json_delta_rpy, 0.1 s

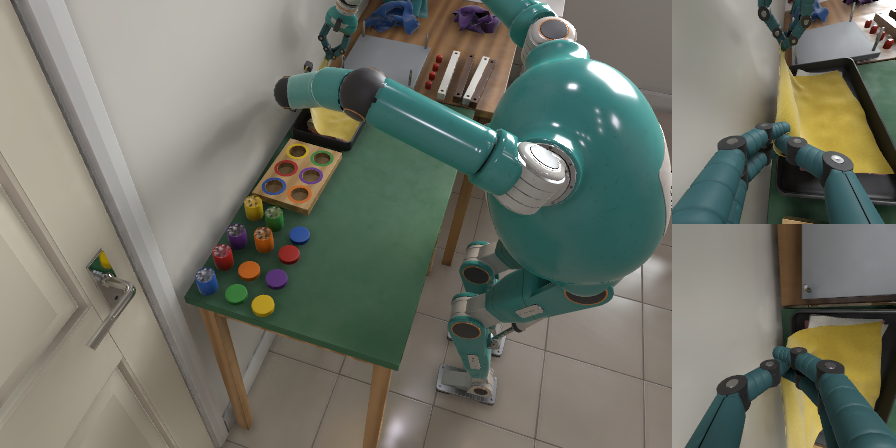R 650 -312 125, 30 0 -95, -95 0 -30, 0, tips 0 -1 144, 12 -4 144, -12 2 147. L 645 -110 113, 15 -77 -62, -97 0 -25, 0, tips 0 -2 140, 12 -2 145, -12 -3 146. Base. Camera 181 1010 1009, 21 -62 -76, -94 -33 1

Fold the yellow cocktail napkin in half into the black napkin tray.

{"right": {"position": {"x": -3.6, "y": 0.2, "z": -5.0}}, "left": {"position": {"x": -3.0, "y": -0.7, "z": -4.8}, "rotation": {"roll": 0.1, "pitch": 0.5, "yaw": 0.0}}}
